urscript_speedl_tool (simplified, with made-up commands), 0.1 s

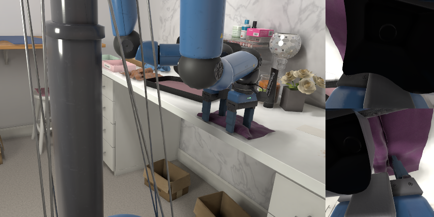R 275 358 902, 0 100 0, 85 0 52, 68. L 208 359 996, -1 100 0, -86 -1 -52, 68. Base. Camera 1126, 2 32 95, 100 -6 0

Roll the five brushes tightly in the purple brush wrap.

right: speedl(in_tool([0.000, 0.004, 0.004, 0.00, 0.00, 0.00]), a=5)
right: rq_move(71)
left: speedl(in_tool([0.000, 0.000, 0.000, 0.00, 0.00, 0.00]), a=5)
left: rq_move(71)
set_base([0.000, 0.000, 0.00])
